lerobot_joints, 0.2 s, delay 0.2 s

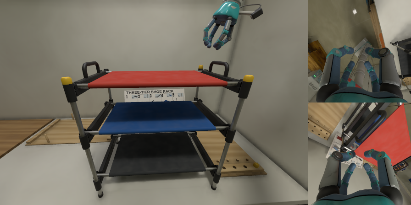R joints 103 83 -101 73 -53 82 120, 507 -458 530, 12 28 -95, 38 87 31, 32, tips 0 -23 123, 23 0 123, 0 23 123, -23 0 123. L joints 93 73 -68 129 -71 102 76, 331 269 504, 0 19 -98, 100 0 0, 40, tips 0 27 123, 27 0 123, 0 -27 123, -26 0 123. Torso joints 666. Base. Head -26 23. Camera 159 -40 497, 83 -40 -39, -43 -90 0
{"right_j1.pos": 103.3, "right_j2.pos": 82.9, "right_j3.pos": -100.8, "right_j4.pos": 72.6, "right_j5.pos": -52.5, "right_j6.pos": 81.8, "right_j7.pos": 119.7, "right_grip.pos": 26, "right_thumb_x.pos": 0.0, "right_thumb_y.pos": -22.7, "right_thumb_z.pos": 123.3, "right_index_x.pos": 23.3, "right_index_y.pos": 0.0, "right_index_z.pos": 123.3, "right_middle_x.pos": 0.0, "right_middle_y.pos": 23.1, "right_middle_z.pos": 123.2, "right_ring_x.pos": -22.9, "right_ring_y.pos": 0.0, "right_ring_z.pos": 123.0, "left_j1.pos": 92.9, "left_j2.pos": 72.9, "left_j3.pos": -67.7, "left_j4.pos": 128.6, "left_j5.pos": -71.2, "left_j6.pos": 102.0, "left_j7.pos": 76.4, "left_grip.pos": 32, "left_thumb_x.pos": 0.0, "left_thumb_y.pos": 26.8, "left_thumb_z.pos": 123.2, "left_index_x.pos": 26.7, "left_index_y.pos": 0.0, "left_index_z.pos": 123.0, "left_middle_x.pos": 0.0, "left_middle_y.pos": -26.9, "left_middle_z.pos": 123.3, "left_ring_x.pos": -26.1, "left_ring_y.pos": 0.0, "left_ring_z.pos": 123.1, "t1.pos": 666.4, "forward.pos": 0.0, "left.pos": 0.0, "turn_left.pos": 0.0, "pan.pos": -25.7, "tilt.pos": 23.0}

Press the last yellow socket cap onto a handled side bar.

{"right_j1.pos": 96.7, "right_j2.pos": 91.4, "right_j3.pos": -104.0, "right_j4.pos": 80.1, "right_j5.pos": -55.9, "right_j6.pos": 74.9, "right_j7.pos": 122.2, "right_grip.pos": 26, "right_thumb_x.pos": 0.0, "right_thumb_y.pos": -22.4, "right_thumb_z.pos": 123.5, "right_index_x.pos": 23.2, "right_index_y.pos": 0.0, "right_index_z.pos": 123.4, "right_middle_x.pos": 0.0, "right_middle_y.pos": 23.1, "right_middle_z.pos": 123.3, "right_ring_x.pos": -23.2, "right_ring_y.pos": 0.0, "right_ring_z.pos": 123.2, "left_j1.pos": 92.9, "left_j2.pos": 72.9, "left_j3.pos": -67.7, "left_j4.pos": 128.6, "left_j5.pos": -71.2, "left_j6.pos": 102.0, "left_j7.pos": 76.4, "left_grip.pos": 32, "left_thumb_x.pos": 0.0, "left_thumb_y.pos": 27.0, "left_thumb_z.pos": 123.2, "left_index_x.pos": 26.4, "left_index_y.pos": 0.0, "left_index_z.pos": 123.4, "left_middle_x.pos": 0.0, "left_middle_y.pos": -26.7, "left_middle_z.pos": 123.3, "left_ring_x.pos": -26.5, "left_ring_y.pos": 0.0, "left_ring_z.pos": 123.2, "t1.pos": 666.4, "forward.pos": 0.0, "left.pos": 0.0, "turn_left.pos": 0.0, "pan.pos": -25.7, "tilt.pos": 23.0}
